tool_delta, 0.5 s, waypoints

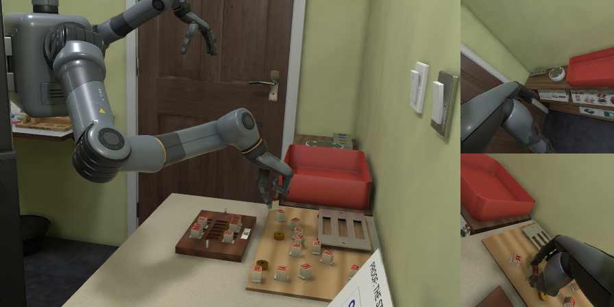R 133 423 1138, 1 100 0, 99 -1 11, 5, tips 16 32 123, 25 62 125, 6 45 63, -13 42 57. L -105 92 1685, 0 100 0, -84 0 -55, 96, tips 17 13 122, 29 -106 123, 6 -107 125, -18 -107 121. Camera 506, 1 26 97, 100 -5 0

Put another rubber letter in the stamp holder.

R441401503501500562495t505514496i499487495m500500500r500501499 L500500500500500500500
